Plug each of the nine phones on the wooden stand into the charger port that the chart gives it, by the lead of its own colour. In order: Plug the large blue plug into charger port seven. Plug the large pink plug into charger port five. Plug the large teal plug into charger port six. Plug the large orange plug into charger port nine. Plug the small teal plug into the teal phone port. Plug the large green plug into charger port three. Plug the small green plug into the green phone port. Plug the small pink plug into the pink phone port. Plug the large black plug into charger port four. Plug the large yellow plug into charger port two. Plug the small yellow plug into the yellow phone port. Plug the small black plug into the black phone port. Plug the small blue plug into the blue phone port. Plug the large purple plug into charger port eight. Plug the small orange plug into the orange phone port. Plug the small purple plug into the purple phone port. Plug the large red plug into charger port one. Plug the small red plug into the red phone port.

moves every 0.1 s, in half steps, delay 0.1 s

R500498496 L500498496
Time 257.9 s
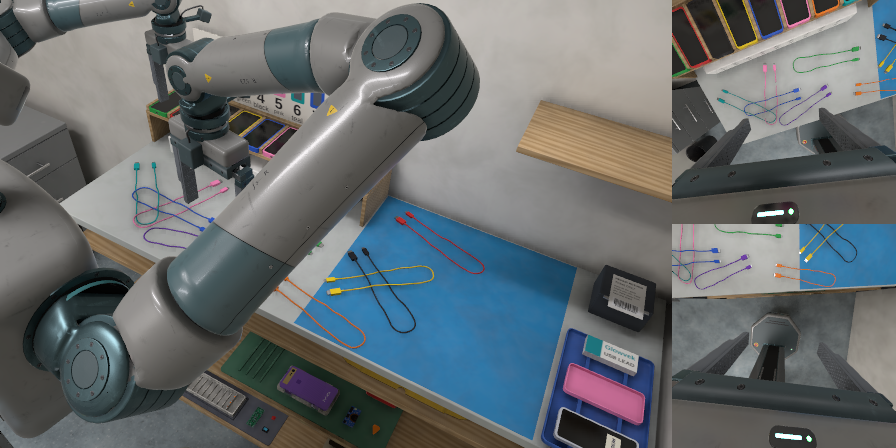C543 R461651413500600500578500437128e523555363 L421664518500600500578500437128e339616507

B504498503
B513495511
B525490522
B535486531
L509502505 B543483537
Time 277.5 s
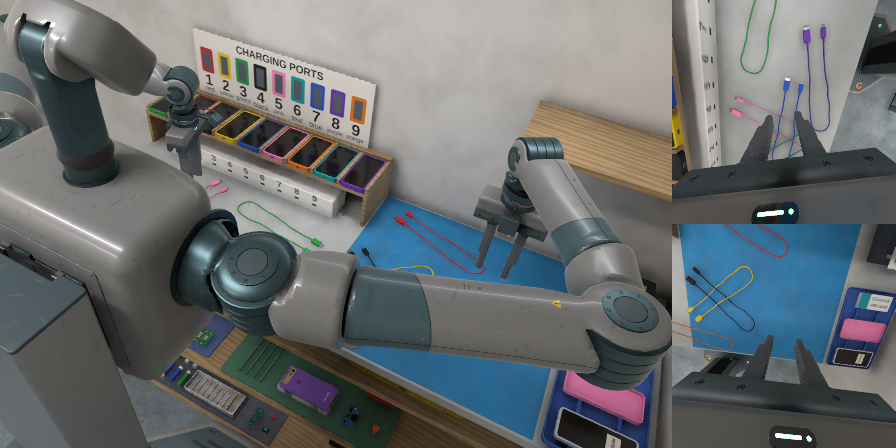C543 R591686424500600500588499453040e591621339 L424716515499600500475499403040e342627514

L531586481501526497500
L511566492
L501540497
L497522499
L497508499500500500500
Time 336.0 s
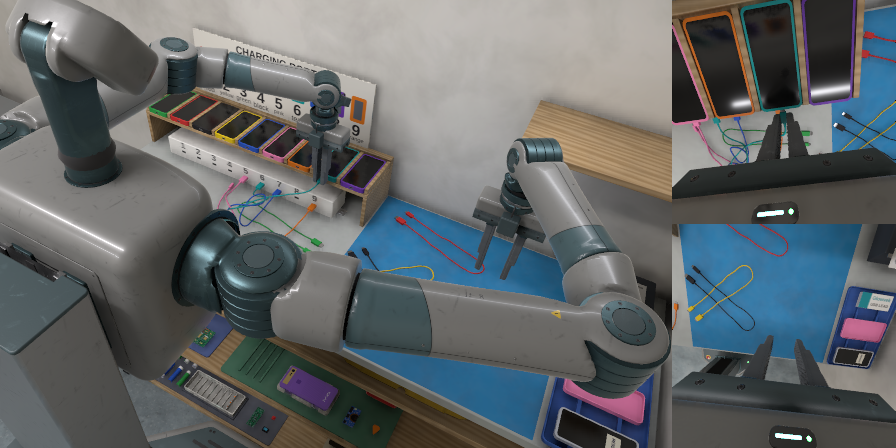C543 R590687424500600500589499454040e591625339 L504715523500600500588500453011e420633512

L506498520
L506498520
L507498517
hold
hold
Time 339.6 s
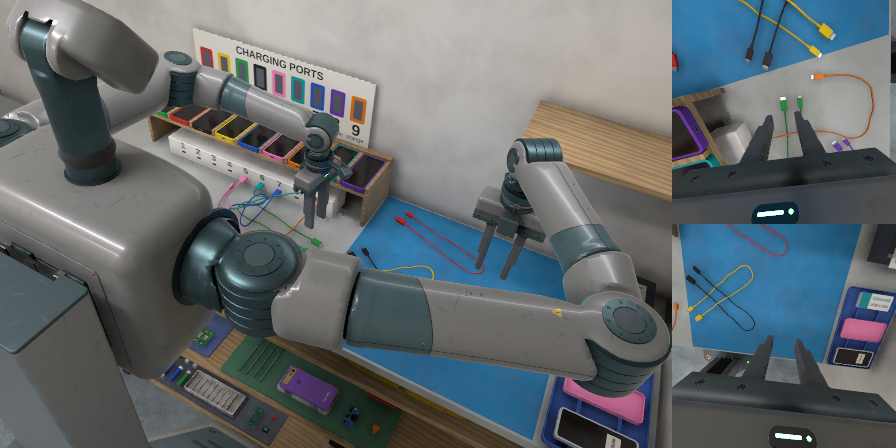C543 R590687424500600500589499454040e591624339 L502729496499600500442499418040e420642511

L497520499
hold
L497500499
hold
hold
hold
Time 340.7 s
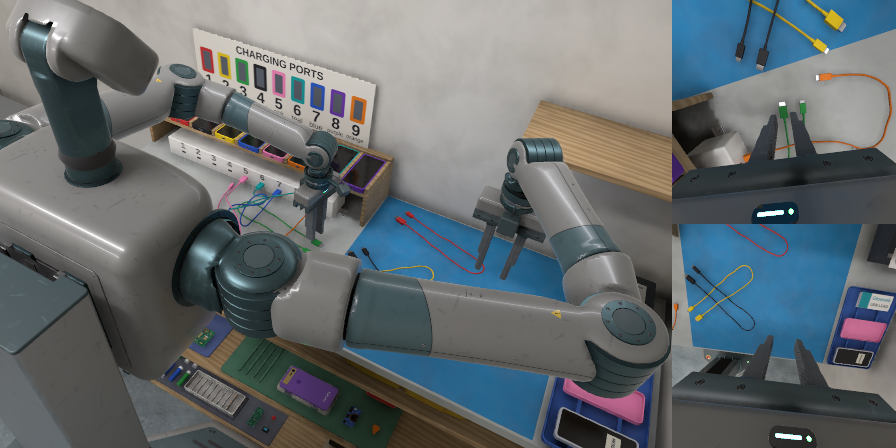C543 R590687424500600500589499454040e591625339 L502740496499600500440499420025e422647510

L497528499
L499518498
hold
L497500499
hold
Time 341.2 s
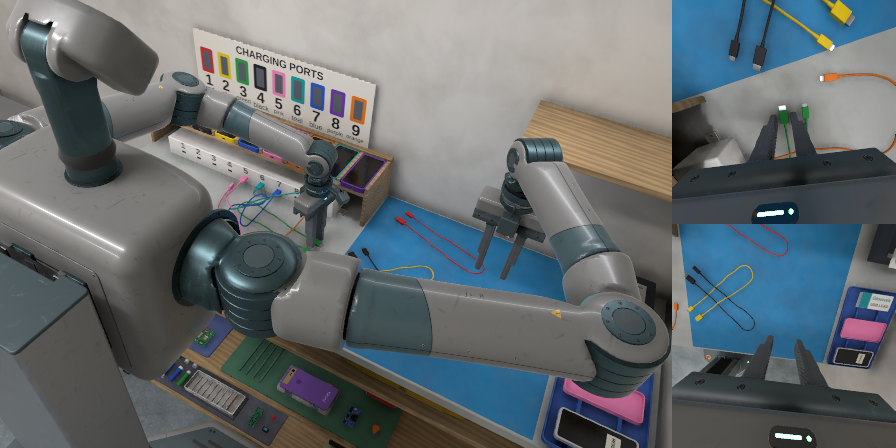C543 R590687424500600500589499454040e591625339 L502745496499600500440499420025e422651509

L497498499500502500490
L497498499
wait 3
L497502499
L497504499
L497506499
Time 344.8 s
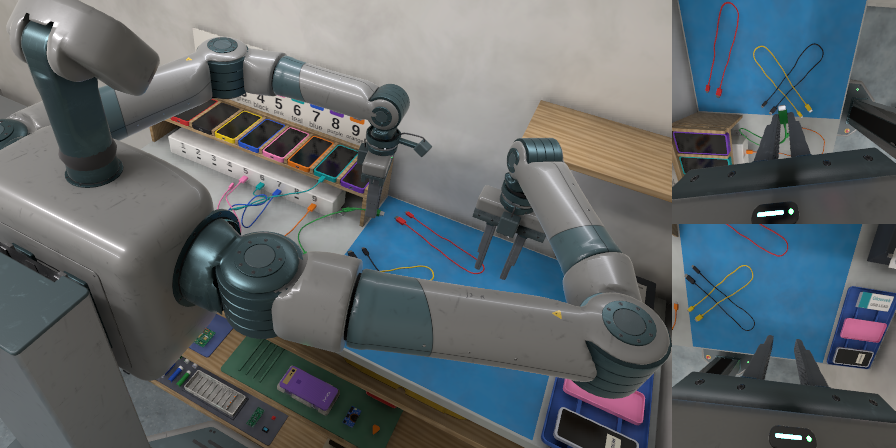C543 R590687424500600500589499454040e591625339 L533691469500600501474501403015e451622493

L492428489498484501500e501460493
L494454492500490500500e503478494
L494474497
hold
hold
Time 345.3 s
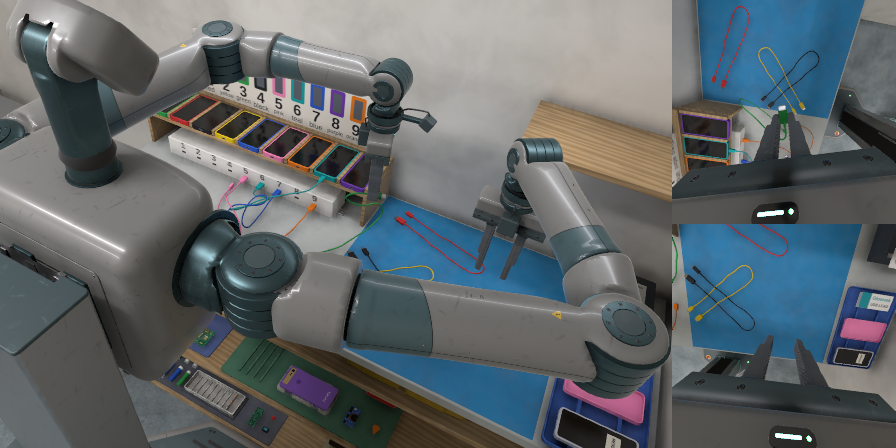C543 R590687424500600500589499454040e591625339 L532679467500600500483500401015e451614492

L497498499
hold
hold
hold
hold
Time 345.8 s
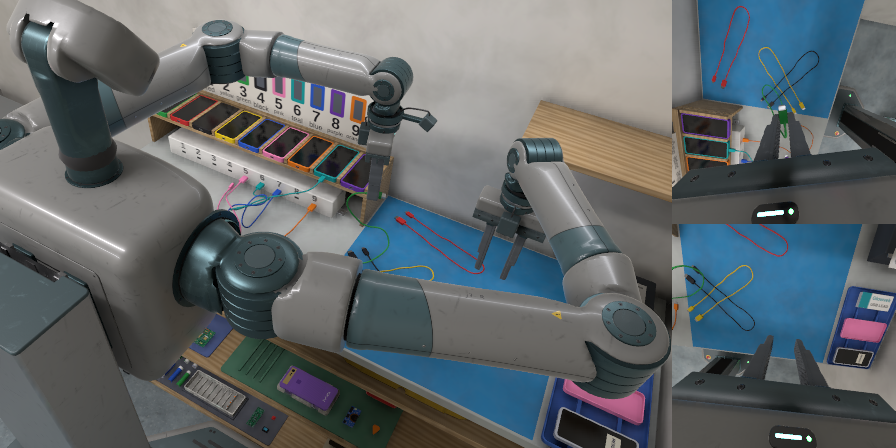C543 R590687424500600500589499454040e591625339 L532679467500600500483500401015e451614492

hold
hold
hold
hold
hold
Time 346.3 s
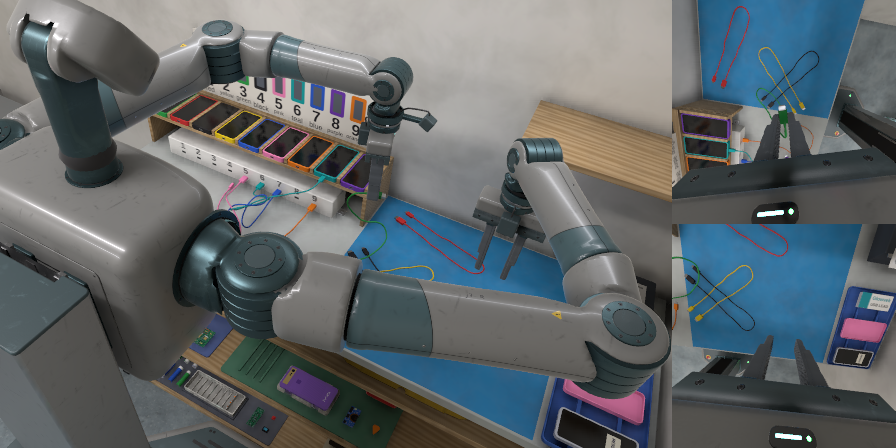C543 R590687424500600500589499454040e591625339 L532679467500600500483500401015e451614492

hold
hold
L471500506500494500500
L443504516500486500500
L408508528500476500500
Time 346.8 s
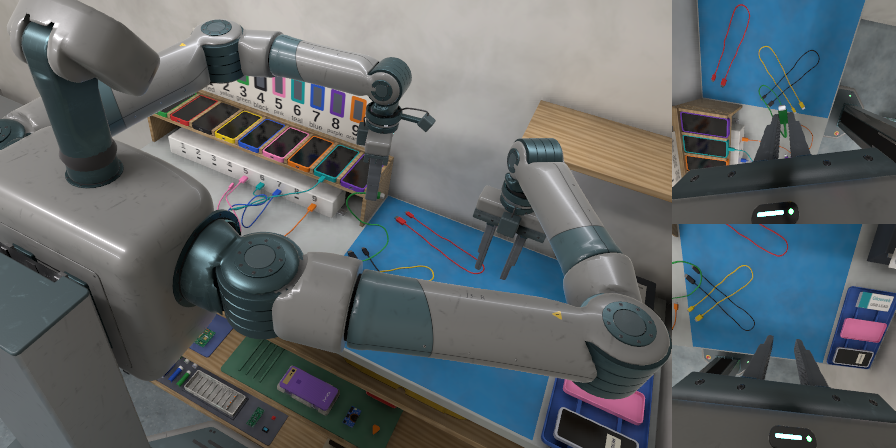C543 R590687424500600500589500454040e591625339 L531679468500600500485500401015e450614493

L385510535498472501500
L371512538498468501500e394502569
L368512540498466501500
L367512538499466503500
L367512538499466503500
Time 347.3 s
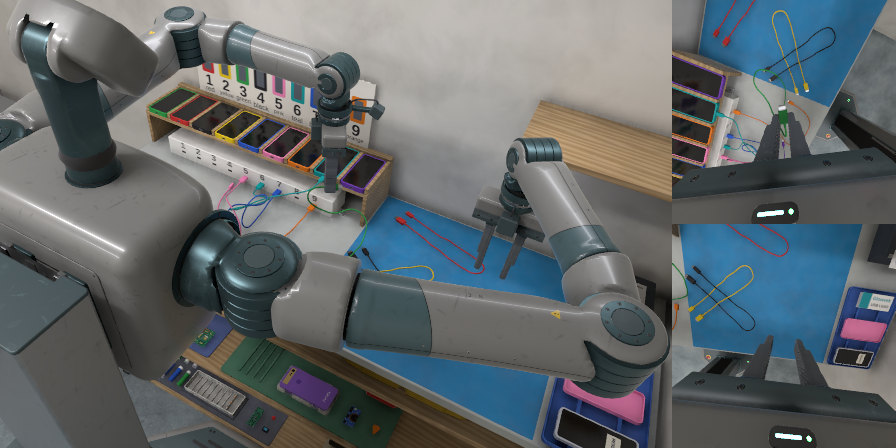C543 R590687424500600500589499454040e591625339 L506682476501600500507500400015e429614507

L367514538499466503500
L368514540499466503500
L368516542499466503500e375506534
L373522542499468503500
L389552551501468502500
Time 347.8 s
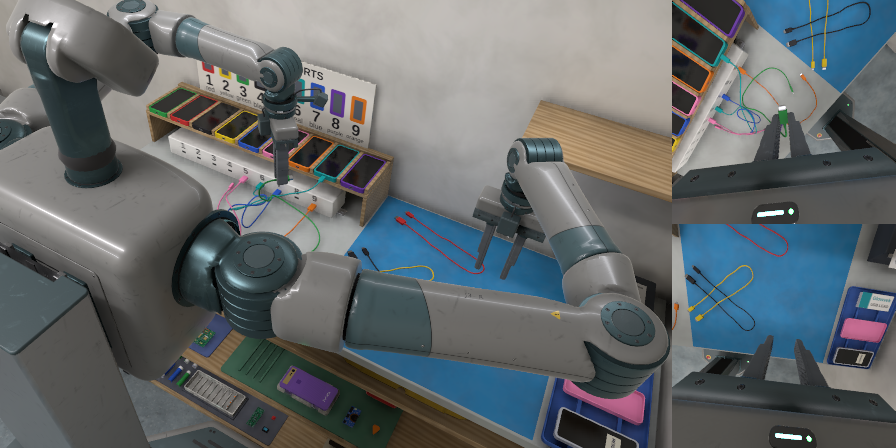C543 R590687424500600500589500454040e591625339 L478685485500600500532500405015e403616517

L406584563500468500500
L411596581500466500500
L405582595500464500500
L396552607500464500500e380528495
L388526613503462501500e377510490
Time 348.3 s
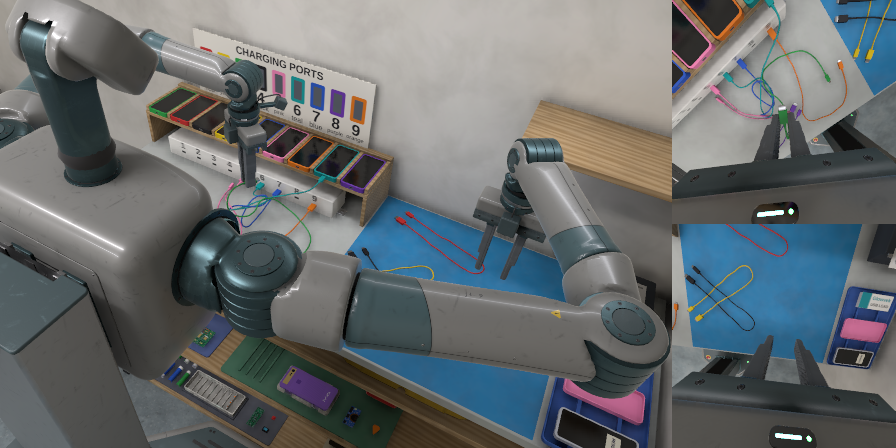C543 R590687424500600500589500454040e591625339 L458702501500600499555499416015e378626521

L385506617503462501500e381498484
L386500619503462501500
L386498619500464500500
L386498619500464500500
L387504620501464502500
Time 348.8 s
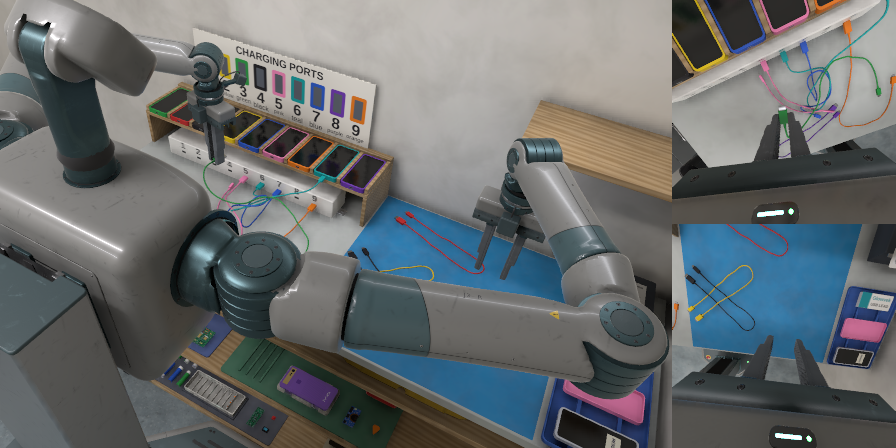C543 R590687424500600500589499454040e591625339 L434704527500600499576500434015e352627517

L394514617503464501500e442504481
L420546605503472501500
L450578590503480501500
L482608568
L505620552
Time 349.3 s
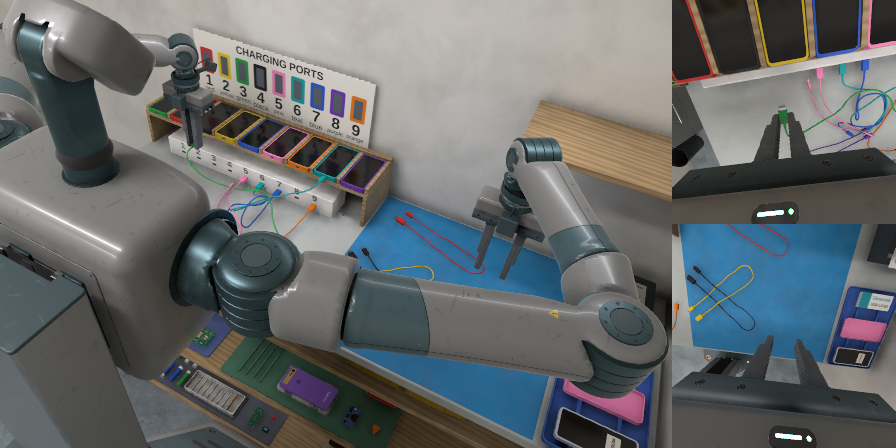C543 R590686424501600500589499454040e591625339 L416713550500600499588500452015e340630513

L516620539e552556513
L516610530e551550511
L516588521
L509566513502500499500
L506540508
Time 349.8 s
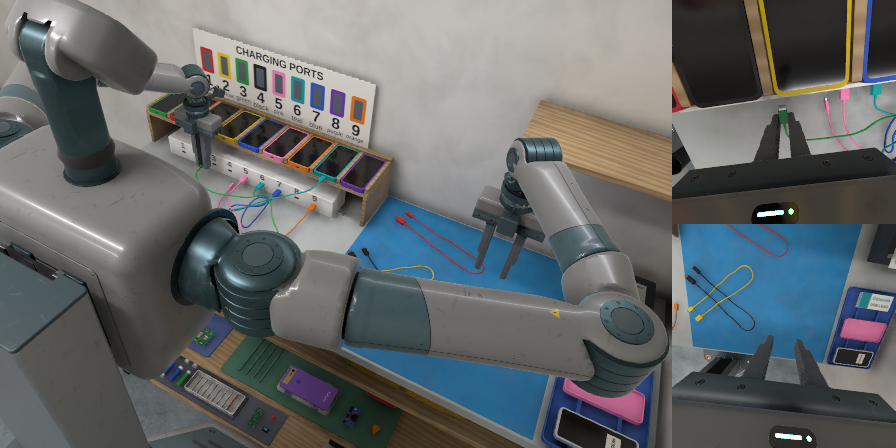C543 R590687424501600500589499454040e591625339 L419737558499600499588500453015e350643516

L504520503
hold
L501502497
hold
hold
hold
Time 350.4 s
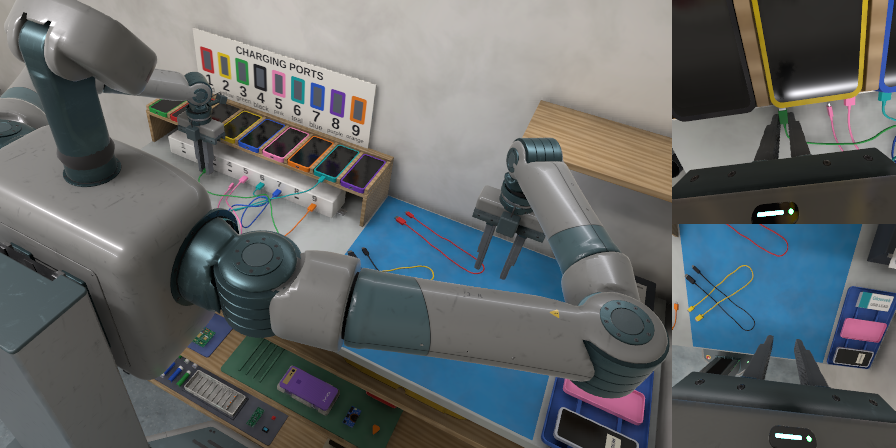C543 R590687424500600500589499454040e591625339 L419740559499600500588500453015e351644516

hold
L499496503
L501496506502500499500
L505496509
L505498509
L504498507
L502498508
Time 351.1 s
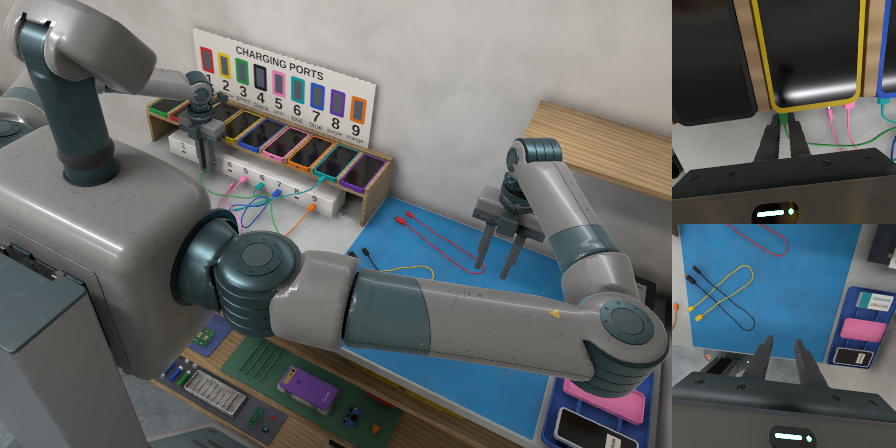C543 R590687424500600500589499454040e591625339 L420740560500600500588500453015e352644516

L502498508
L503498510
L507498512
L507498517
L508498519
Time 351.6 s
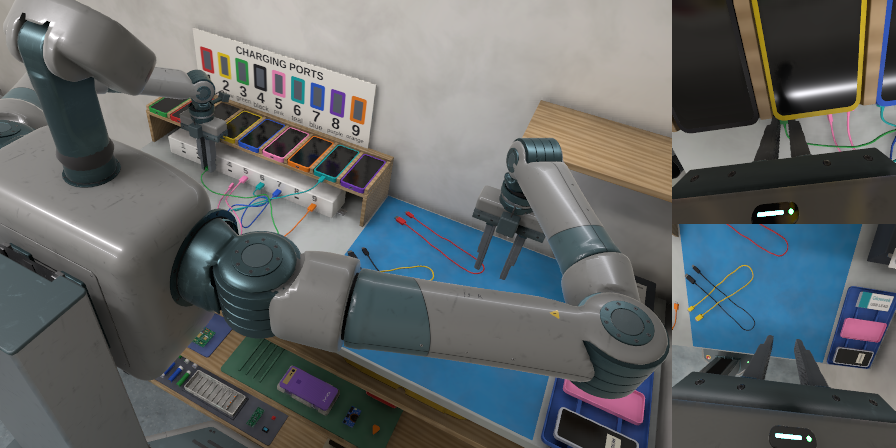C543 R590687424501600500589499454040e591625339 L421740561499600499588500453015e354645516

L508498519
hold
hold
L501498506
L498498501
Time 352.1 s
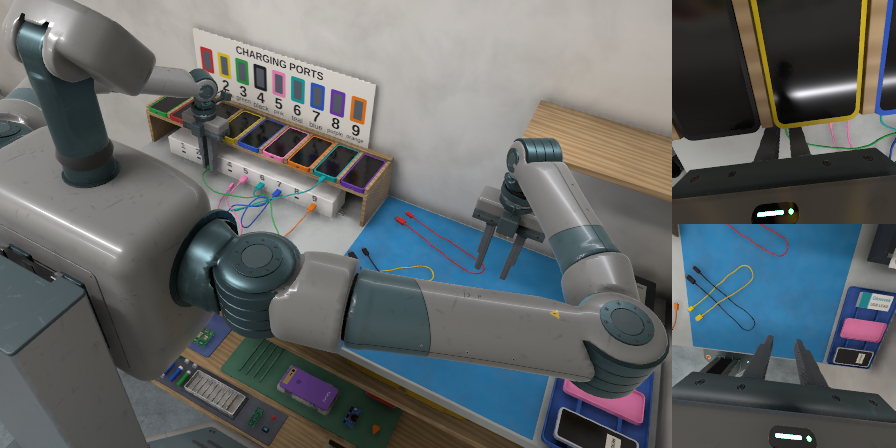C543 R590687424500600500589499454040e591625339 L421740563499600499588500453015e356645517

L496498497
L495498496
hold
hold
hold
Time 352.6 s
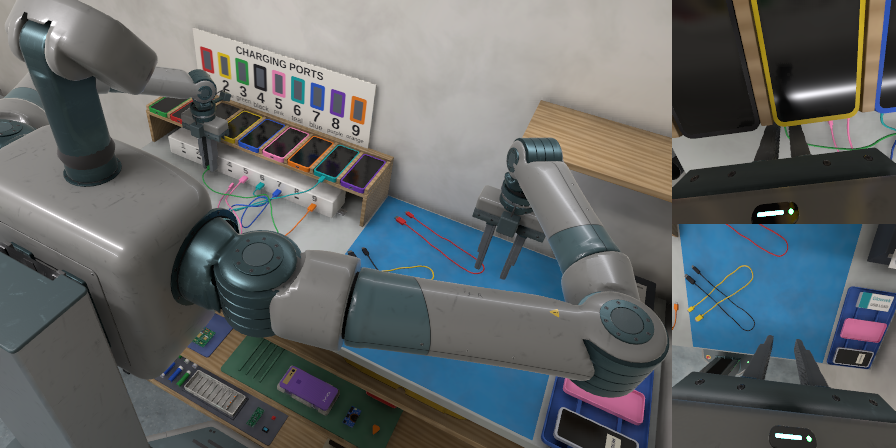C543 R590687424500600500589499454040e591625339 L421740563500600500588500453015e354645516

L497498495500500500512
hold
hold
hold
hold
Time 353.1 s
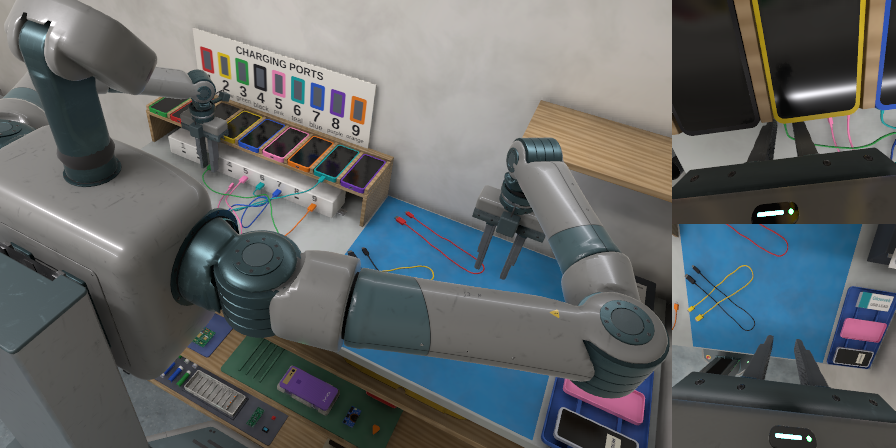C543 R590687424501600500589499454040e591625338 L421740562500600501589500453027e354645516

hold
L496474497
L494444492
L489404483e476450501
L485378472498500501500e464438496
L485358463498502501500e461432494
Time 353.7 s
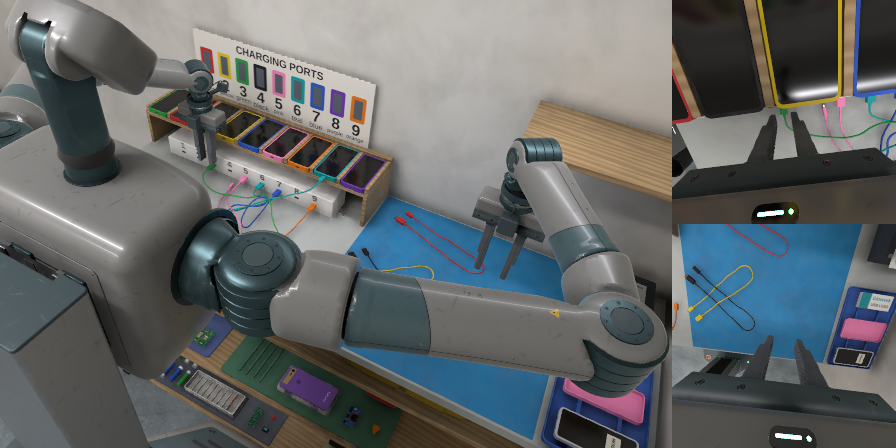C543 R590687424500600500589499454040e591625339 L420730561500600501588500453027e351641516

Re499496507 L493358452498510501500e467434493
L522386430498532501500e485448497
L552424405498556501503e512466505
L580462386498574501500e541484513
L595484380498584501500e558494517
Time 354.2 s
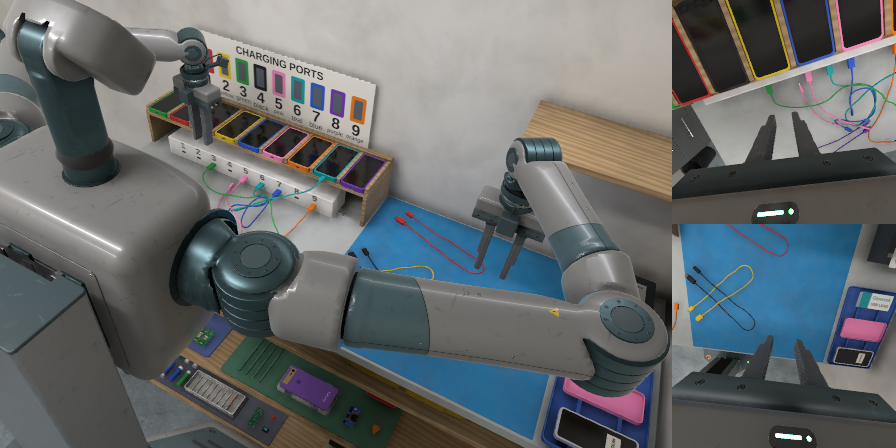C543 R590686424501600500589499454040e591624339 L424705547500600501577501436030e345628515

L600496377498588501500e574500520
L602498376498588501504e585500521
L599500375498588501500e592504520
L599498375497588499500e603502516
L599500375497588499500e609504513
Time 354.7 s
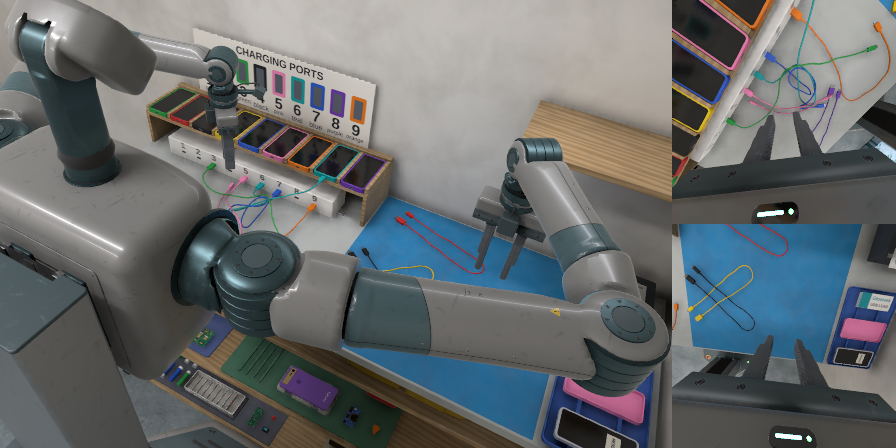C543 R590687424500600500589499454040e591624339 L446705521499600501521501402034e360627519

L600498377497588499503e617502508
L600500377497588499500e626504504
L600498377499588498500e631504496
L599498378499588498500e636504487
L599502378499588498503e639506481
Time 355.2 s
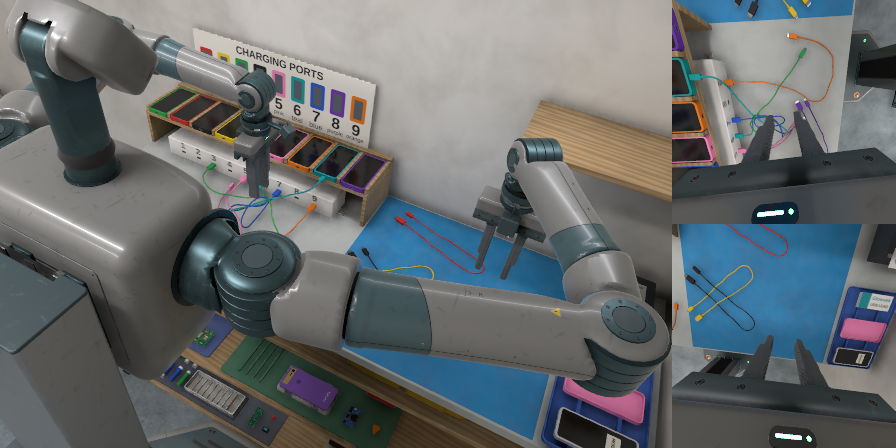C543 R590687424500600500589499454040e591624339 L469705494499600500456500410037e386627520

L594512383499586498500
L585530392499578498500
L563562422500556500500
L536592452500534500500
L514612479499516498500
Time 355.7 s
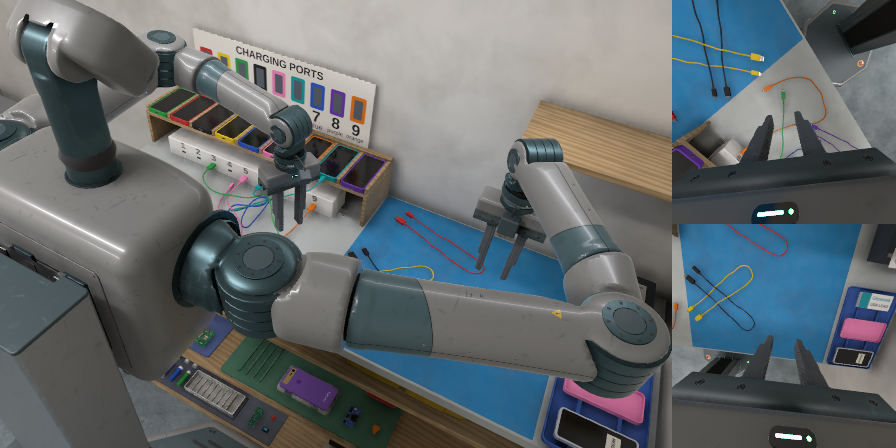C543 R590687424500600500589499454040e591624339 L487712472499600501415499447040e414631515

L503614492
L496596497e504558491
L496574497e504544491
L499544498
L499522498
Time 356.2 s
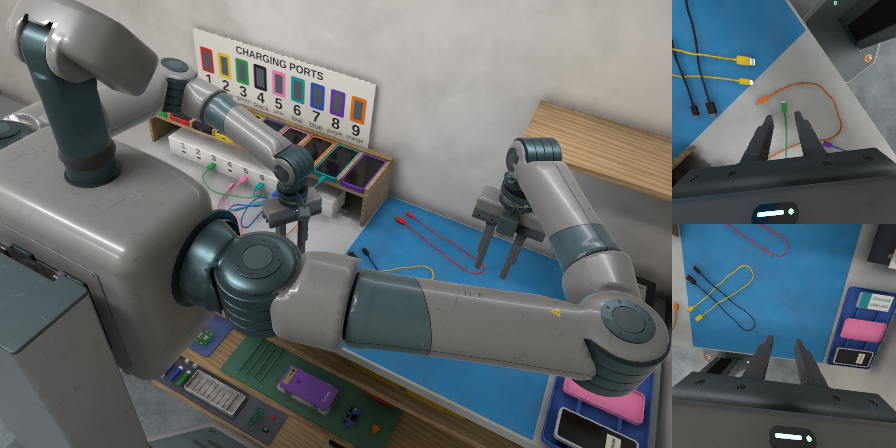C543 R590687424500600500589499454040e591624339 L488734470499600500413499451040e417646512

hold
hold
hold
hold
hold
L496512497500504500489
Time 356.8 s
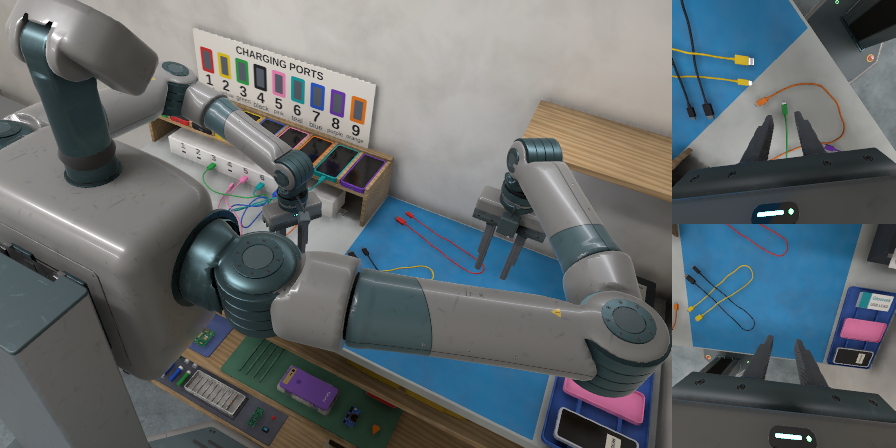C543 R590687424500600500589499454040e591624339 L489735470500600500413500451040e417647512

L495528496500508500481
L495540496500508500500
L495542496500508500500
L496538497
L496530497
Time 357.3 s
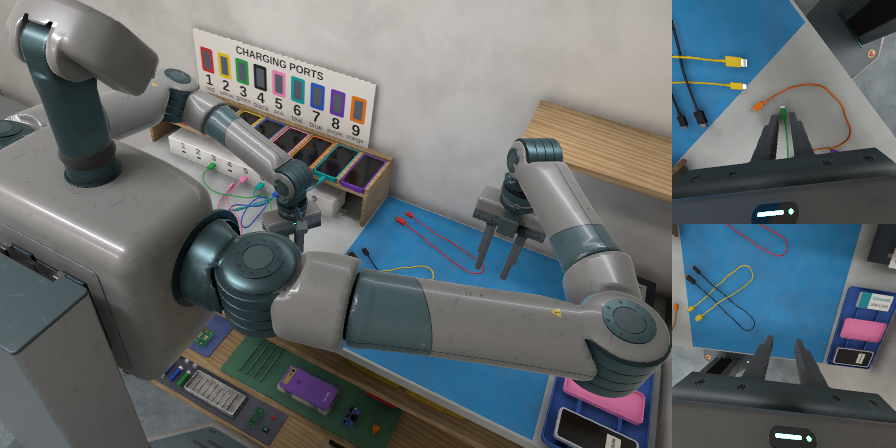C543 R590687424500600500589499454040e591624339 L488742470499600500410499456021e417650511

L497518499
hold
hold
hold
L497498499500500500490
hold
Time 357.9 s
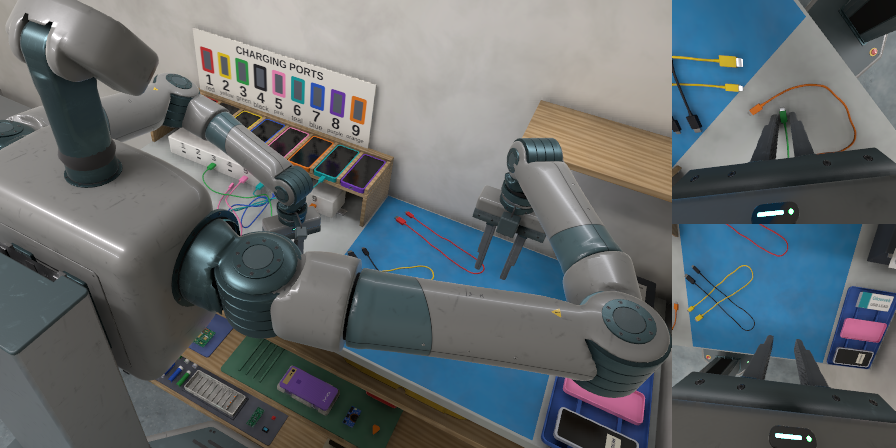C543 R590687424500600500589499454040e591624339 L488745470499600500410499456021e417653510

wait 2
L497500499
L497502499
L497504499
L497506499
L497506499
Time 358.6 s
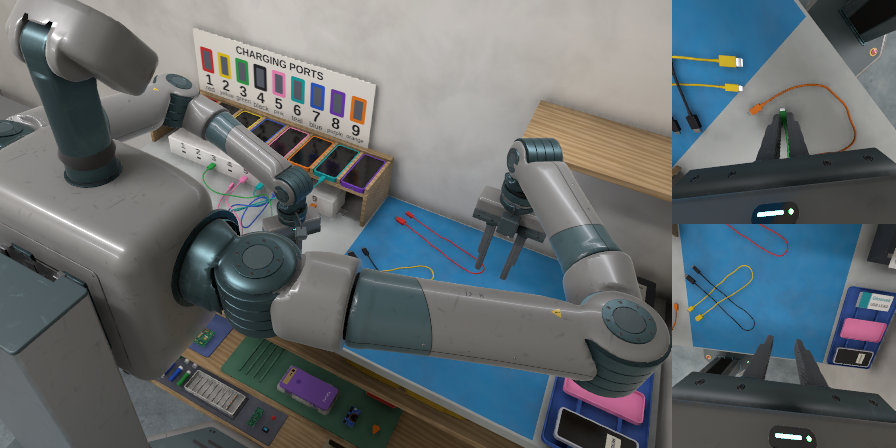C543 R590687424500600500589499454040e591624339 L488745470499600500410499456012e418653510

hold
L497504499500500500494
L497504499500500500494
L497502499500500500494
hold
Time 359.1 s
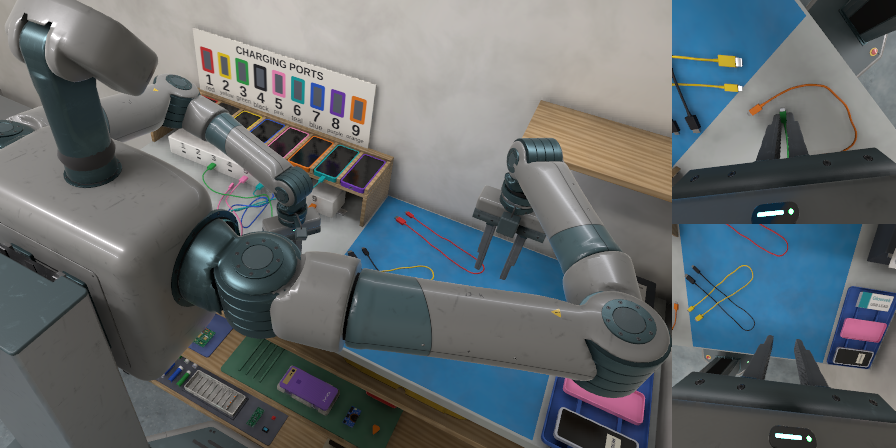C543 R590687424500600500589499454040e591624339 L488745470499600500410499456011e417654510

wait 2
L500502496
L502502490
L504502486
L503502485
hold
L500502491500500500510
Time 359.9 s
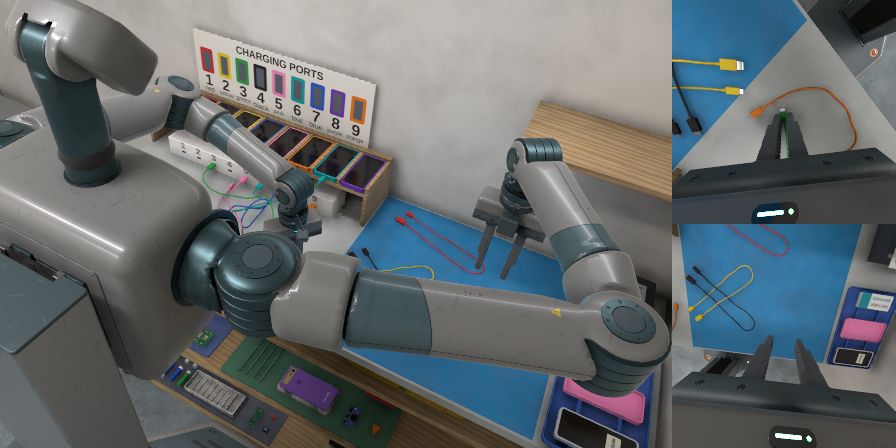C543 R590687424500600500589499454040e591624339 L489745468499600500410499456011e419654510

L499502494500500500507
L498502496
hold
hold
L496502502
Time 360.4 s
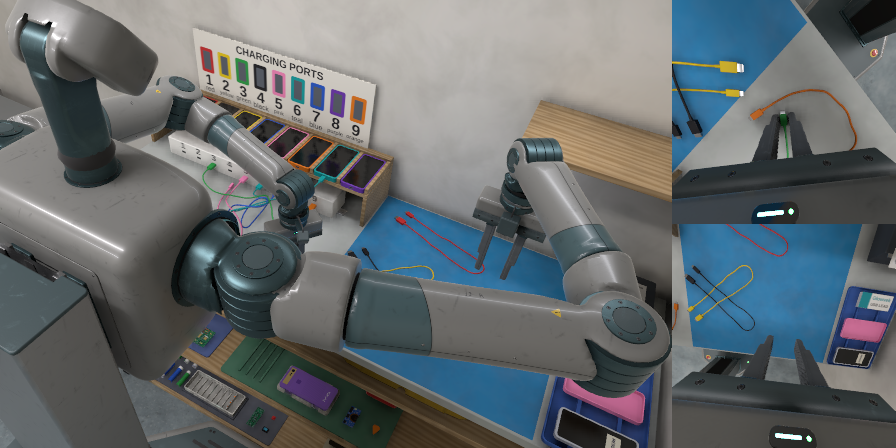C543 R590687424500600500589499454040e591624339 L489746468499600500410500456018e419654509

L494502505
L491502509
L490502512
L490502512
L493502508500500500482
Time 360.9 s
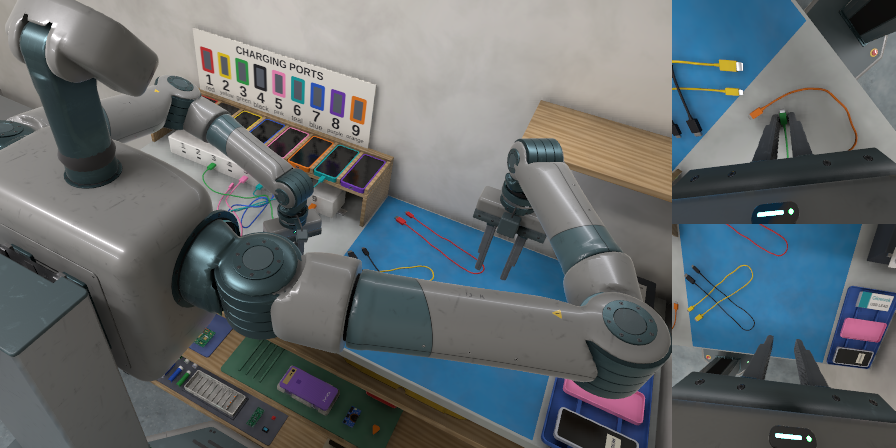C543 R590687423500600500589499454040e591624339 L489746469500600500410500456018e418654510

hold
L495502503
hold
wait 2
L495502503501498502510
L495502503501498502509
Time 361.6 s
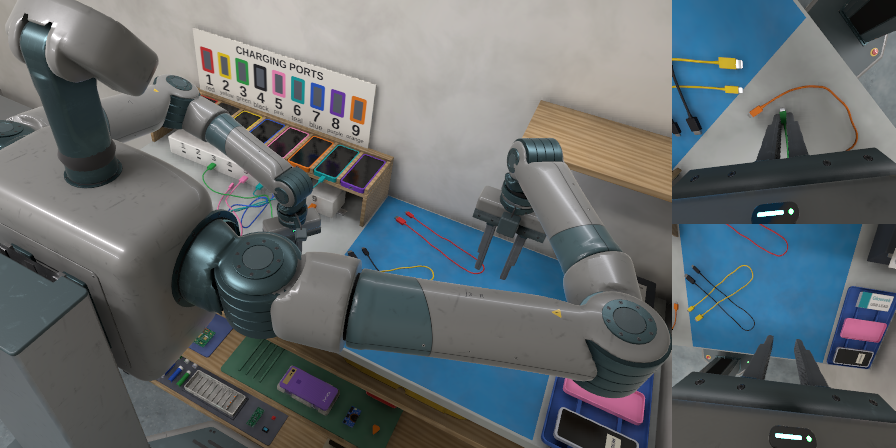C543 R590687424500600500589499454040e591624339 L489746469500600500410500457011e417654510

hold
hold
L497488504500500500504
L496466502
L498446501500500500516
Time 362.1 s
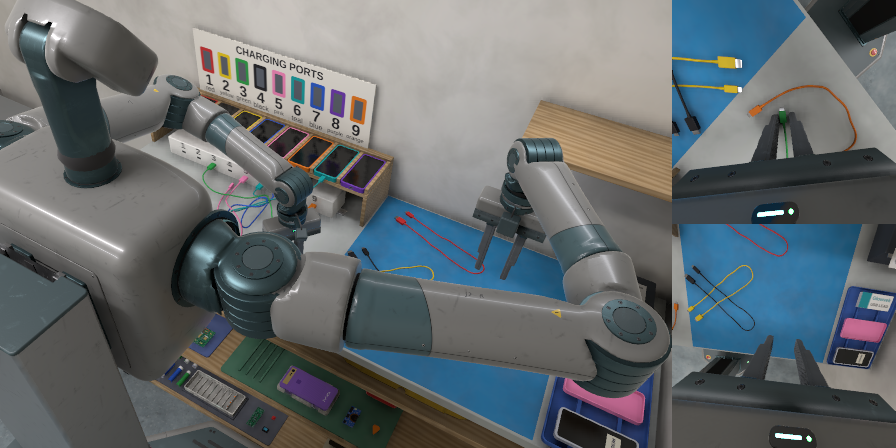C543 R590687424500600500589499454040e591624339 L488745470499600500410499456023e418654510

L497440499
L496450497
L499466498
hold
hold
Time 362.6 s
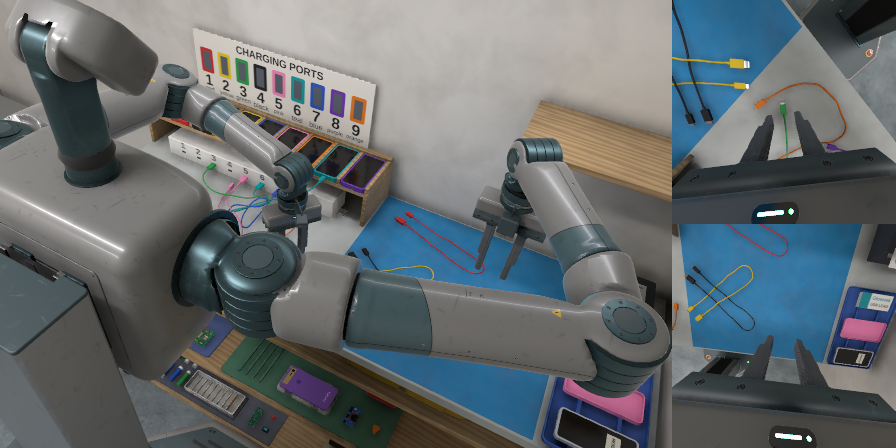C543 R590687424500600500589499454040e591624339 L488735470499600500410499456039e417648512

hold
hold
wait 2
L496512497502502499489e504502498
L498526496502502499482
L497540495500504500500
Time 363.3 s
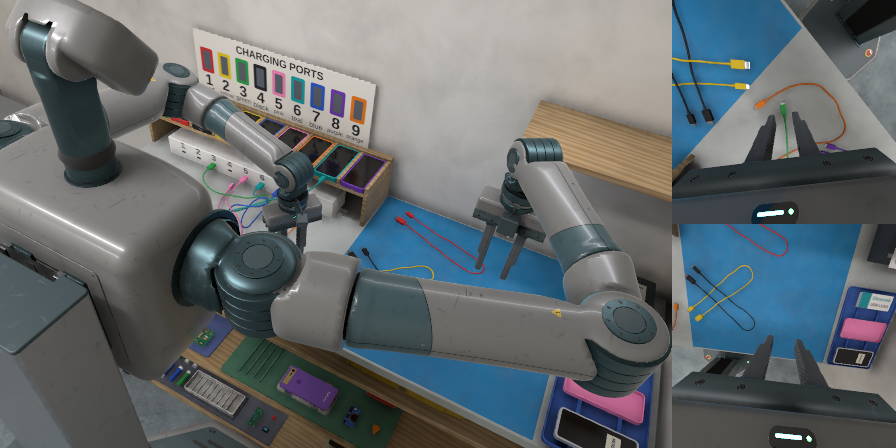C543 R590687424500600500589499454040e591624339 L488736470499600500410499457021e418647512

L498544496
L498538496
L497530499
hold
L497508499
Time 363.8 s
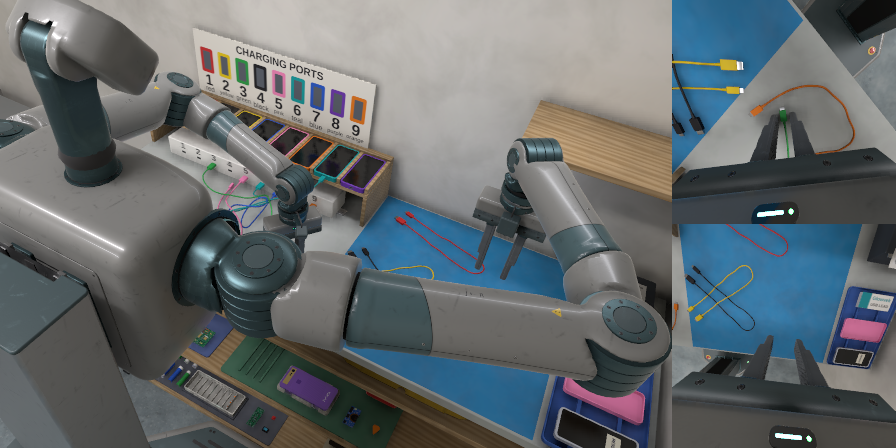C543 R590687424500600500589499454040e591624339 L488744469499600500409499458021e418652510

hold
hold
L499498498499500498490
hold
L497498499
L497498499502500499497
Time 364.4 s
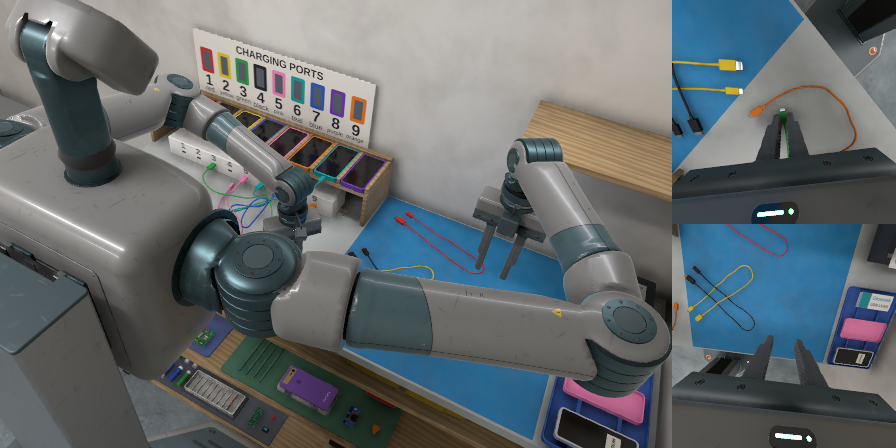C543 R590687424500600500589499454040e591624339 L489745469499600499409499458012e418653510

hold
L497498499500500500494
L497498499500500500494
L497500499
L497504499
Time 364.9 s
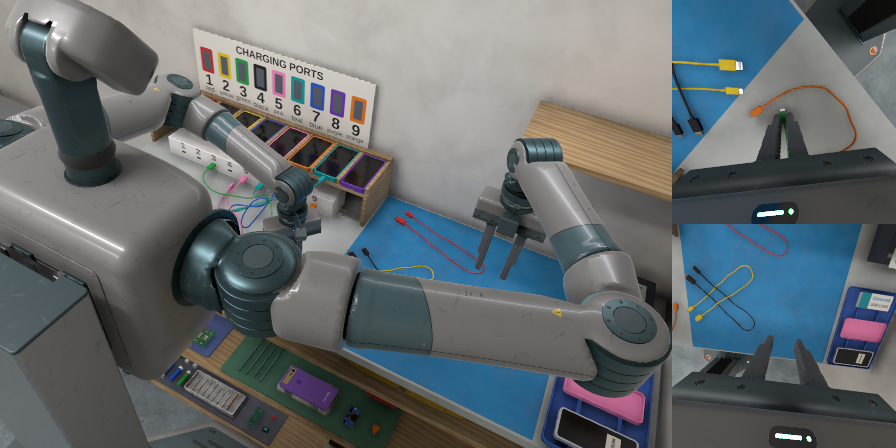C543 R590687424500600500589499454040e591624339 L489745469500600500409500458011e418653510

hold
hold
L497498499
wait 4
L499502498
hold
L499504498
hold
hold
L500504496
L501504493
L503504489
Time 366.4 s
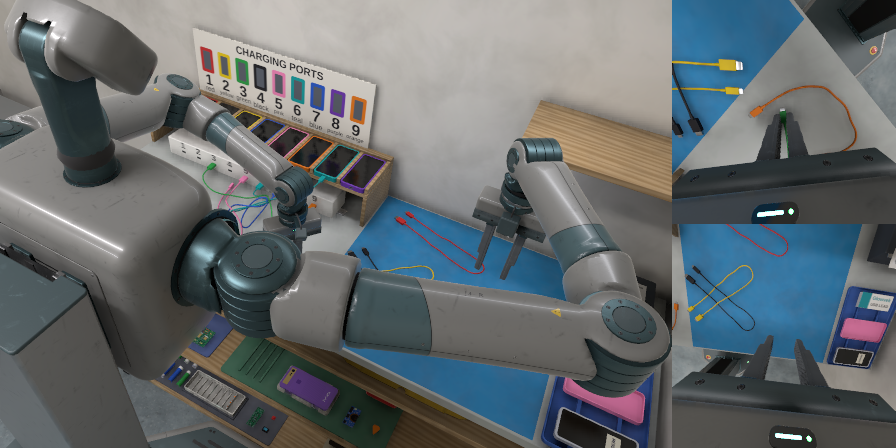C543 R590687424500600500589499454040e591624339 L489745469500600500409500458011e418653510

L502504487499502498500
hold
L501504493499500498510
L499504494500500500507
hold
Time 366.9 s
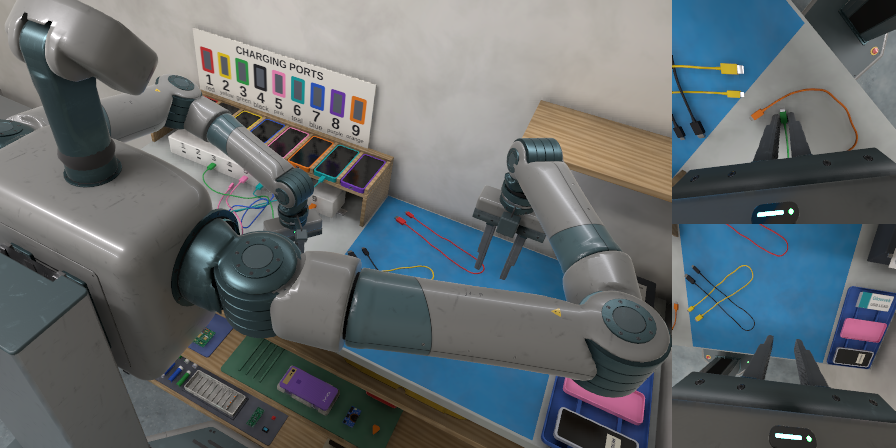C543 R590687424500600500589499454040e591624339 L489745468500600500409500458019e419654510

L497498499
hold
L495496503
L496498505
L495498507
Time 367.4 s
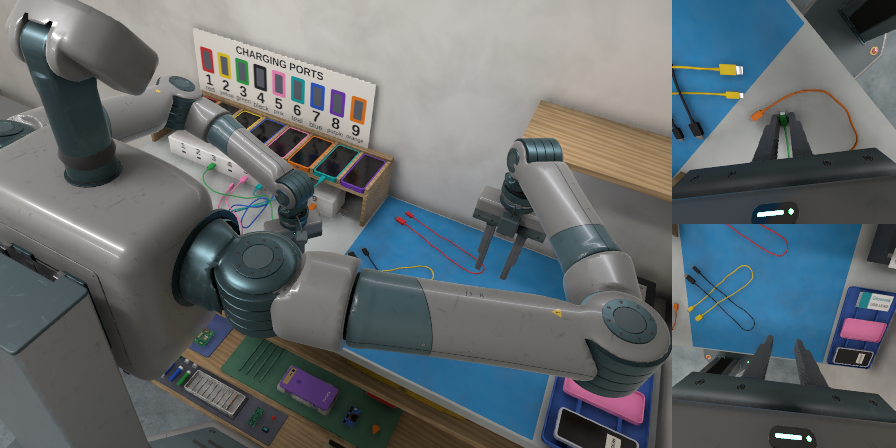C543 R590687424500600500589499454040e591624339 L489745468500600500409500458018e419654509

L495498507
hold
hold
hold
L497498499500500500482
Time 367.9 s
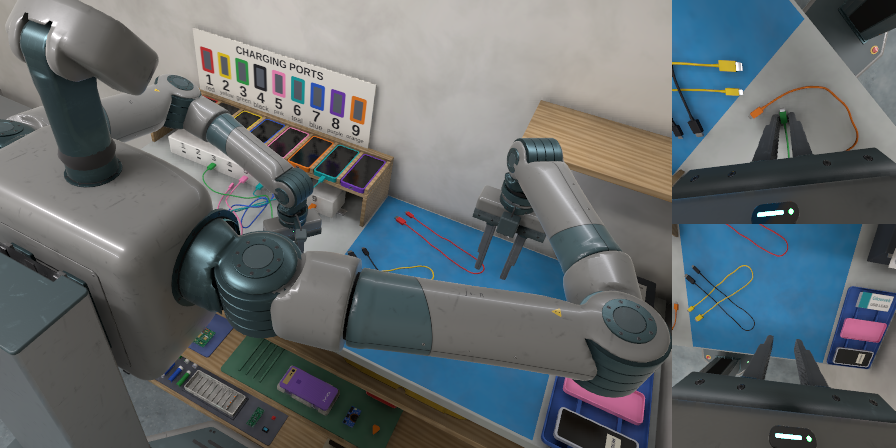C543 R590687424500600500589499454040e591624339 L489745469500600500409500459018e418654510

hold
hold
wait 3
L497500499500500500510
L497500499500500500509
hold
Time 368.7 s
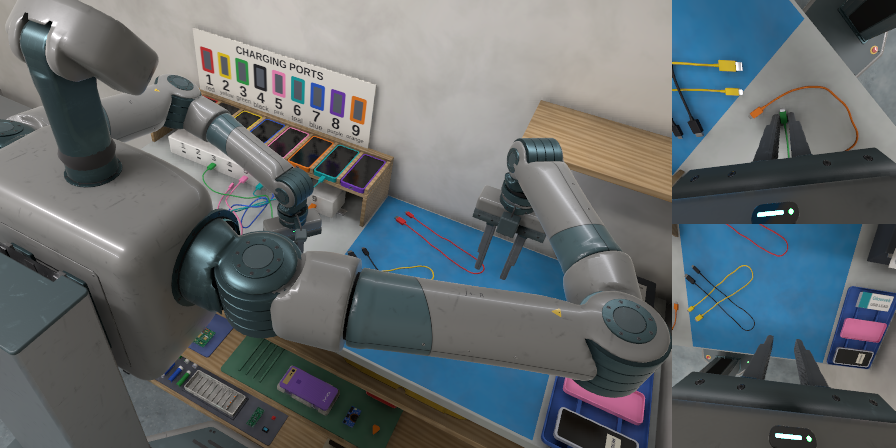C543 R590687424500600500589499454040e591624339 L489745469500600500409500459021e418654510

L497498499
L497486499499500498504
L497464499
L497446499500500500517
L497440499
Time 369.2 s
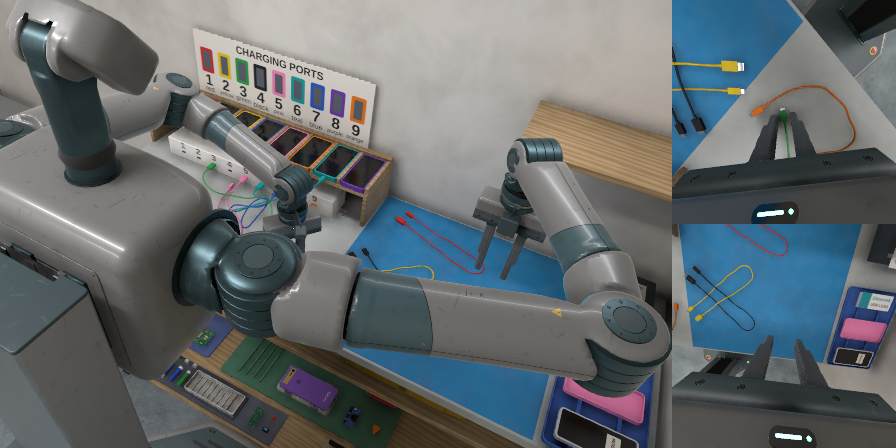C543 R590687424500600500589499454040e591624339 L489742469500600500409500458038e418653510

L497450499
L497466499
hold
L497492499
hold
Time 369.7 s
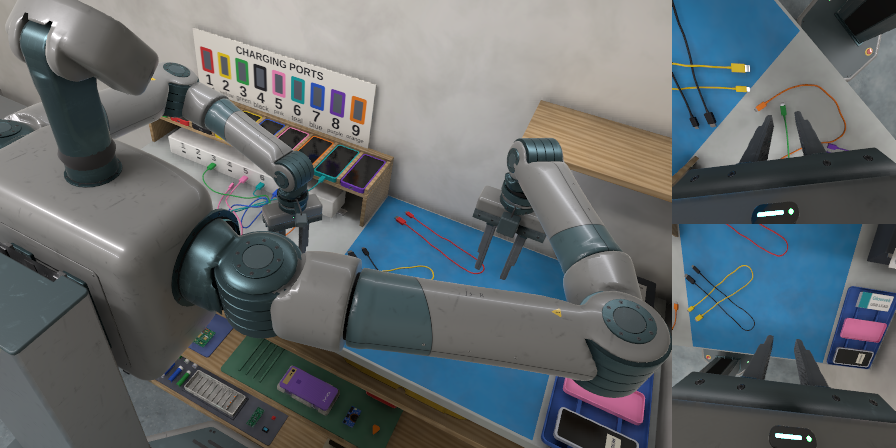C543 R590687424500600500589499454040e591624339 L489734469500600500409500459040e418647512

hold
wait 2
L497514499502500499489
L496530502502500499481
L496544502
L496546502
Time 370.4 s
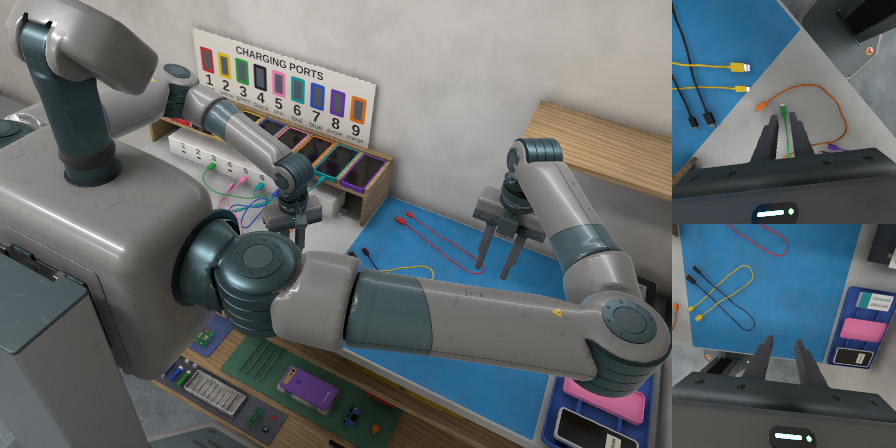C543 R590687424500600500589499454040e591624339 L489736469500600500409500459021e418648511

L497540499
L497530499499500498500
L497518499
hold
hold
